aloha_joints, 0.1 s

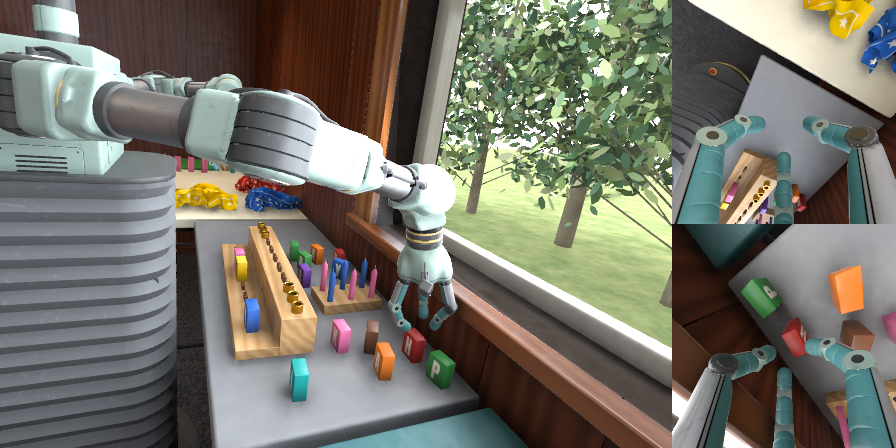R joints 90 44 -107 66 -109 75 64, 636 -380 80, 20 0 -98, -46 88 -10, 33, tips 0 -19 147, 31 18 147, -16 10 146. L joints 103 79 -96 122 -123 116 63, 365 397 203, 0 0 -100, 54 84 0, 49, tips 0 33 146, 28 -17 147, -28 -17 147. Torso joints 331. Base. Camera 230 -884 427, 37 88 -29, 93 -36 11
[1.797, 1.370, -1.669, 2.136, -2.139, 2.022, 1.097, 0.35, 0.000, 0.033, 0.146, 0.028, -0.017, 0.147, -0.028, -0.017, 0.147, 1.565, 0.767, -1.864, 1.155, -1.906, 1.308, 1.116, 0.23, 0.000, -0.019, 0.147, 0.031, 0.018, 0.147, -0.016, 0.010, 0.146, 0.331, 0.000, 0.000, 0.000]

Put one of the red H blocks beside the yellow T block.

[1.797, 1.370, -1.669, 2.135, -2.139, 2.022, 1.097, 0.35, 0.000, 0.033, 0.146, 0.028, -0.017, 0.147, -0.028, -0.017, 0.147, 1.559, 0.768, -1.862, 1.157, -1.912, 1.297, 1.127, 0.23, 0.000, -0.019, 0.147, 0.031, 0.018, 0.147, -0.016, 0.010, 0.146, 0.331, 0.000, 0.000, 0.000]
